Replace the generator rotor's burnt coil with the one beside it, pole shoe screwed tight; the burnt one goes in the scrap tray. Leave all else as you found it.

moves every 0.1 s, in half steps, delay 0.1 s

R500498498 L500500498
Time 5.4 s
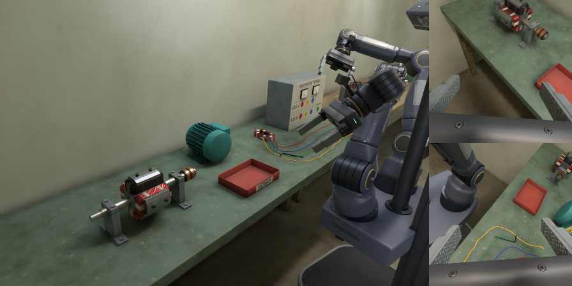C524 R621570562462561430409463518110e710555568 L559583434422562495496503600110e644556504

B500502500
B499508501
R500500498 B497516503
B496525505
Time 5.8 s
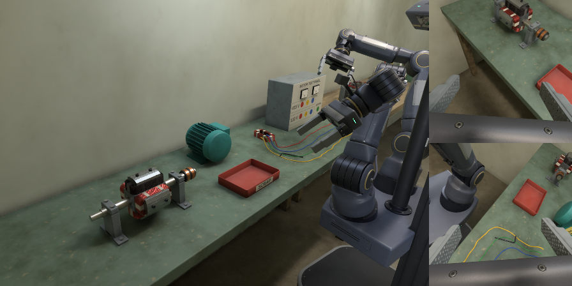C524 R619570561462560430409463518110e709555567 L558582433422562494496503600110e643556503

B495532506
B494539507
B492546509
B491552510
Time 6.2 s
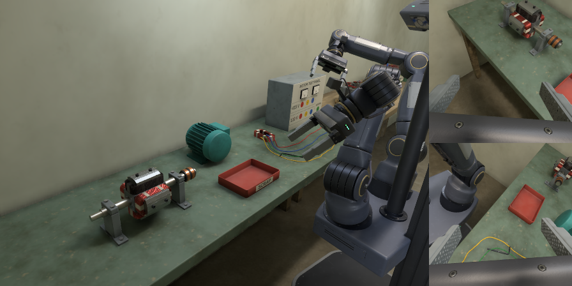C524 R607570550463560429408463516110e698555559 L549582421422562493494503600110e633556494

B490558511
B490563511
B489566512
B488570513
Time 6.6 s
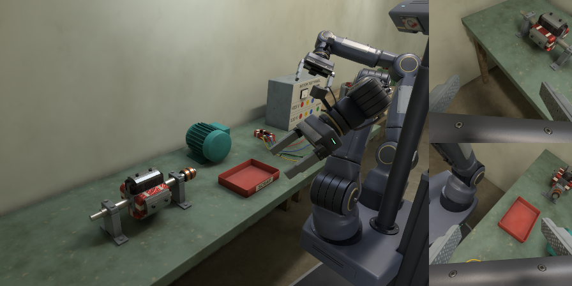C524 R588570531466560428408463513110e679555543 L533583400422562491491503600110e616556476

B488573514
B488573514
L500500498 B488572513
B487574514
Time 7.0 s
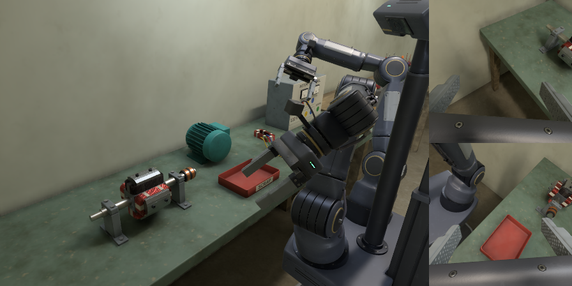C524 R564570506469560427407463509110e656555523 L515583373423562488487503599110e595556454

B488573514
B489570513
B490565512
B490561511
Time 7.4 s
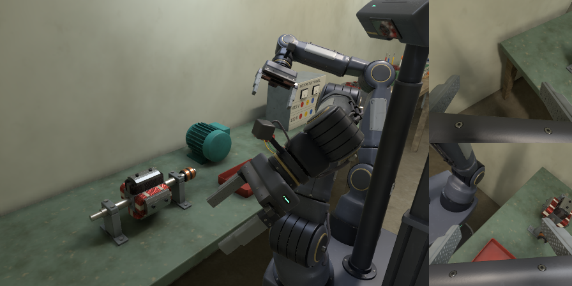C524 R542570481471561426407463506110e632555501 L497583346423562485483503598110e575556430

B490555510
B491550509
B493544508
B494537507
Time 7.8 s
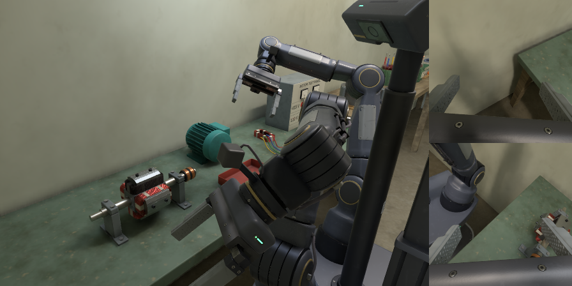C524 R526570462474561425407463503110e615555483 L485583326424562482480503598110e559556410

B495530506
B496522504
B498514503
hold
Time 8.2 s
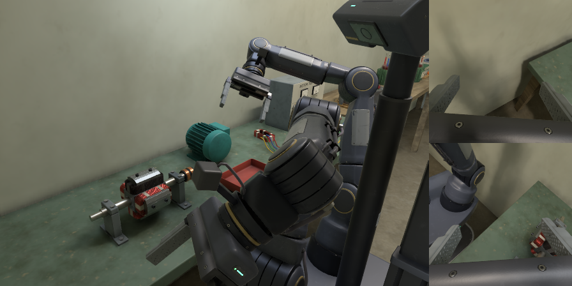C524 R517570451475561425407464502110e605555473 L479583315424562481479503598110e551556399

hold
hold
hold
hold
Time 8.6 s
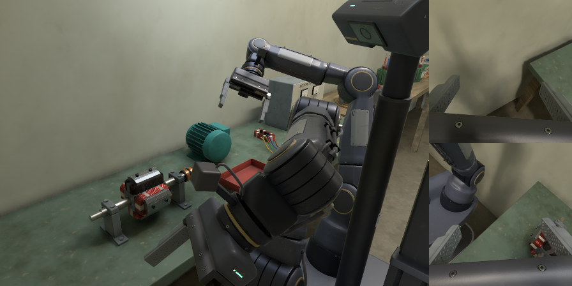C524 R517570451475560424407463502110e604555473 L479583315424562481478503598110e550556398

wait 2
L498500500498504498500
L496502499494508497500
L494504499493512495500
L492506501491518492500
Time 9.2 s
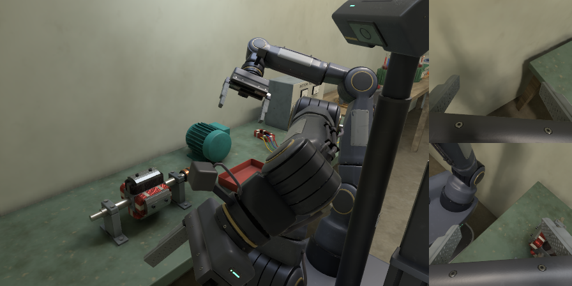C524 R517570451475560424407463502110e604555473 L479583315424563482481505598110e550556397

L488506502487522492500e502490478
L486508502483526491500e500490478
L483508503482532489500e501488472
L481510505480538488500e502488464
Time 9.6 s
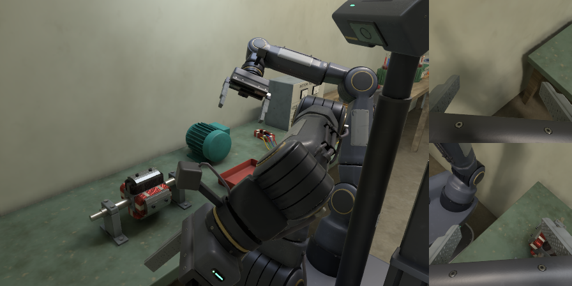C524 R517570451475560424407463502110e604555473 L476584315426566487496515599110e551554393

L479510505478542488500e503486460
L477510506475544490500e501486458
L472512510471550489500e500486453
L470514511469556489500e498488449
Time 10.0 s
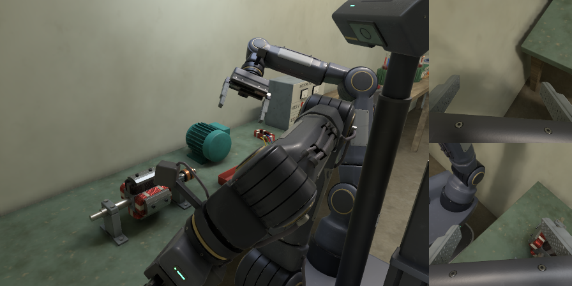C524 R517570451475560424407463502110e604555473 L472586316429571498527530592110e552551385

L469514513467562488500e495488444
L467516517467566490500e491486444
L464516520467570492500e487486443
L462516522466576496500e484488440
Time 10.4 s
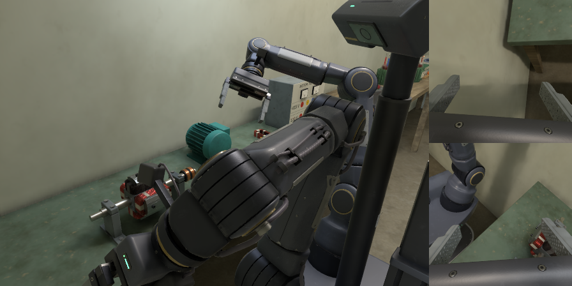C524 R517570451475560424407463502110e604555473 L465589319437577510564544563110e551549374

L463516526466578498500e479492442
L461516530465584500500e475492441
L460516534463588502500e469494440
L457516539465594504500e465494441
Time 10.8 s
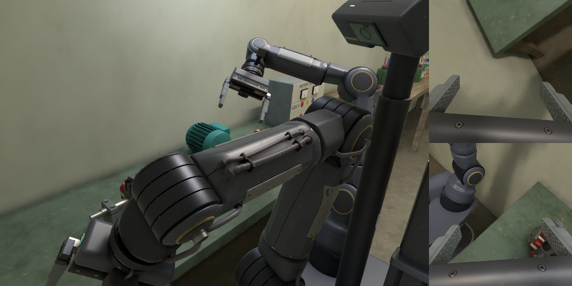C524 R517570451475560424407463502110e604555473 L457593325448583523585551507110e547547362

L458516544466596507500e461496445
L458514548468600511500e456498448
L459514552469602513500
L458514558471606515500
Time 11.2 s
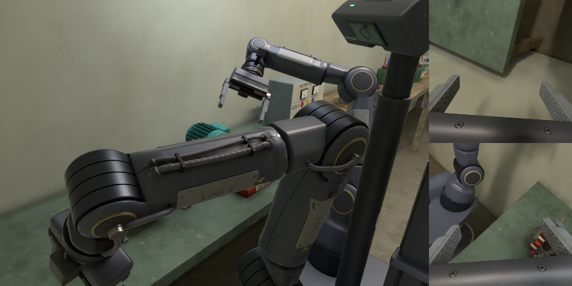C524 R517570451475560424407463502110e604555473 L448596334464588532564548440110e539546350

L461512562473606518500
L465510565475606518500
L466510569477608518500
L468510572481608519500
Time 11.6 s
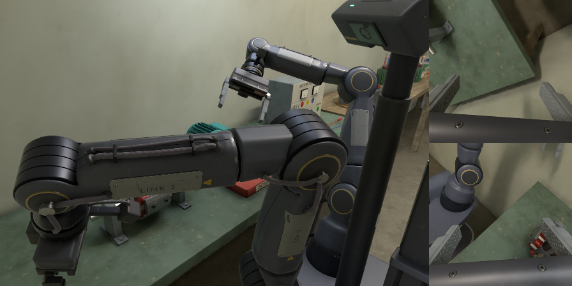C524 R517570451475560424407463502110e604555472 L439599347480592535496535406110e527546342

L471508578482612521500
L474504581484610522500
L480504586486612522500
L483502586490608521500
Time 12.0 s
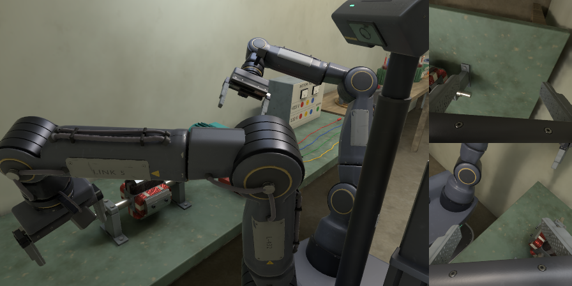C524 R517570451475561424407463502110e604555472 L433601363495595532426518435110e514548340

L489502589492606521500
L493500592492608521500
L497500589493604519500
L503498590495600517500e456510535
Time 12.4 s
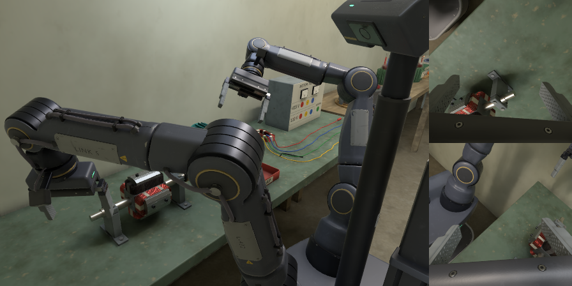C524 R517570451475561424407463502110e604555472 L429602382504597525400502507110e502550343

L509498593495600517500e461508542
L513496591495598517500e464508543
L516496588495594515500e466508543
L518496586498590514500e470508544
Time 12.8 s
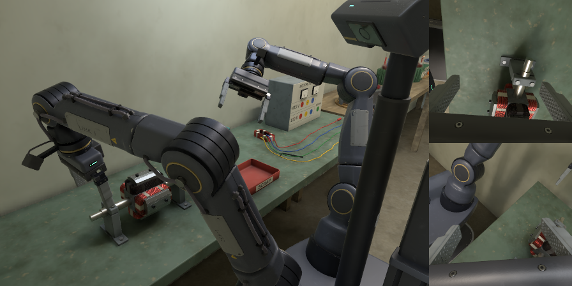C524 R517570451475561424407463502110e604555472 L430602400507598517429493570110e493552350

L523496581498584512500e476508545
L526496577498582512500e480508545
L528494574496578512500e484508546
L531494570496574510500e488508545
